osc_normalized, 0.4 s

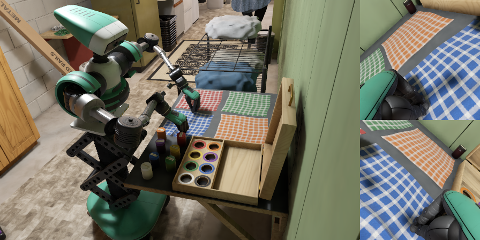R 393 43 26, 0 7 -100, 99 14 1, 0, tips 12 51 123, 22 48 125, 4 57 125, -13 48 122, -28 50 109. L 404 245 25, -1 -7 -100, -98 22 0, 0, tips 13 -48 124, 21 -52 126, 4 -51 125, -12 -48 122, -28 -50 109. Base. Camera 777 -1036 837, -28 79 -55, 96 28 -8

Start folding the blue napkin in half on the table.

[-0.014, 0.002, 0.014, -0.014, 0.000, 0.014, 0.81, -0.019, -0.169, 0.044, 0.011, 0.109, 0.024, -0.002, 0.045, 0.016, 0.000, 0.049, -0.001, 0.001, 0.041, -0.004, -0.005, -0.003, 0.011, 0.015, -0.014, -0.018, 0.82, -0.018, 0.178, 0.050, 0.009, -0.115, 0.032, -0.007, -0.071, 0.015, 0.000, -0.047, -0.004, 0.000, -0.040, 0.000, 0.000, 0.000, 0.000]
